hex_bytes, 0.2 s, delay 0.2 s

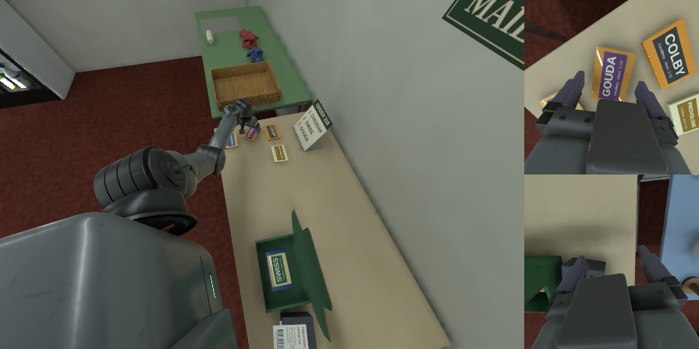R 245 701 -288, 25 97 8, 35 -1 -94, 94. L -69 799 733, 12 96 26, 90 1 -43, 94. Base. Head 70 62. Camera 853, 0 88 47, 100 0 0

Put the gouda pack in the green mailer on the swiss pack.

80080080080080080000080080080080080080000D800800800800800
